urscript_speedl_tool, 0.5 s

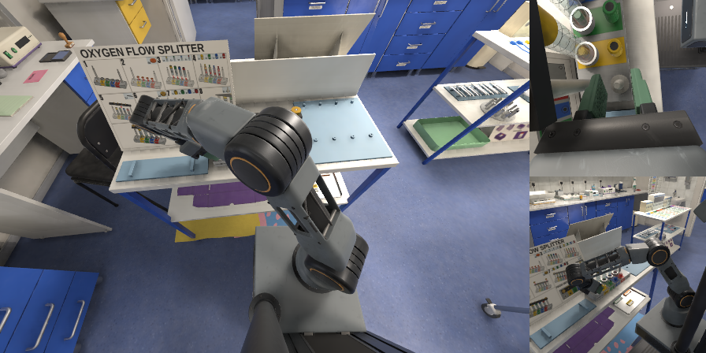R -148 428 356, 64 76 9, 13 0 -99, 35. Base. Camera 495, 0 86 52, 100 0 0

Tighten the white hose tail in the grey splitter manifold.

speedl(in_tool([0.004, 0.004, -0.001, 0.85, 0.00, -1.01]), a=5)
rq_move(160)
set_base([0.000, 0.000, 0.000])
